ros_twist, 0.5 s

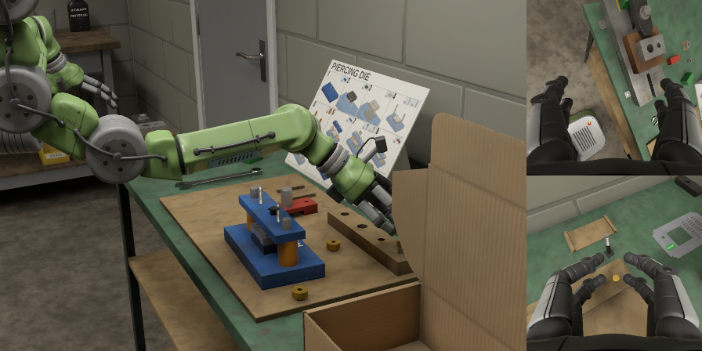R 684 -347 108, 66 -36 -66, -48 -88 0, 27, tips 18 -21 147, 18 21 146, -18 21 147, -18 -22 147. L 287 521 166, 44 21 -87, 86 -38 34, 126, tips 18 74 147, 18 -74 147, -18 -74 147, -18 74 147. Base. Camera 14 -1324 616, 36 87 -34, 92 -40 -4

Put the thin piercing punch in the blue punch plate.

right_twist: {linear: {x: 0.009, y: -0.005, z: -0.018}, angular: {x: -0.02, y: -0.03, z: 0.05}}
right_gripper: {position: 0.026}
right_thumb: {thumb_x: 0.000, thumb_y: 0.000, thumb_z: 0.000}
right_index: {index_x: 0.000, index_y: 0.000, index_z: 0.000}
right_middle: {middle_x: 0.000, middle_y: 0.000, middle_z: 0.000}
right_ring: {ring_x: 0.000, ring_y: 0.000, ring_z: 0.000}
left_twist: {linear: {x: 0.000, y: 0.000, z: 0.000}, angular: {x: 0.00, y: 0.00, z: 0.00}}
left_gripper: {position: 0.126}
left_thumb: {thumb_x: 0.000, thumb_y: 0.000, thumb_z: 0.000}
left_index: {index_x: 0.000, index_y: 0.000, index_z: 0.000}
left_middle: {middle_x: 0.000, middle_y: 0.000, middle_z: 0.000}
left_ring: {ring_x: 0.000, ring_y: 0.000, ring_z: 0.000}
cmd_vel: {linear: {x: 0.000, y: 0.000}, angular: {z: 0.000}}
